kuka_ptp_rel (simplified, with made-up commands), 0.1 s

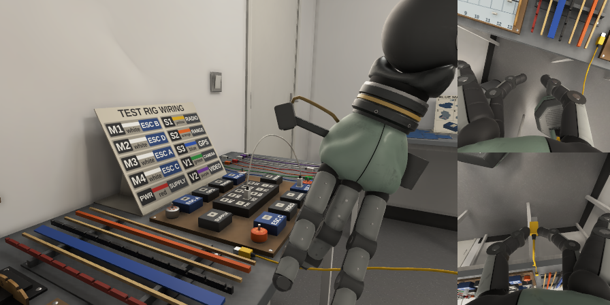R joints 98 -8 -113 100 -71 -8 137, 434 81 51, 22 -4 -98, 49 87 8, 10, tips 0 -15 146, 23 102 130, 0 13 144, -23 103 129. L joints 112 19 -127 86 -50 3 -129, 694 119 151, 39 -5 -92, -28 -96 -7, 23, tips 0 21 145, 23 -101 131, 0 -20 146, -23 -101 131. Torso joints 722. Base. Camera 779 409 317, 1 -98 -21, -100 -1 0

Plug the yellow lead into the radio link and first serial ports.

R: PTP_REL {A1 -0.37, A2 -1.10, A3 0.05, A4 0.39, A5 -0.38, A6 -0.55, A7 1.56}
R: GRIP(0.0)
L: PTP_REL {A1 -1.31, A2 0.34, A3 1.37, A4 0.82, A5 1.09, A6 -2.96, A7 -0.79}
L: GRIP(23.3)
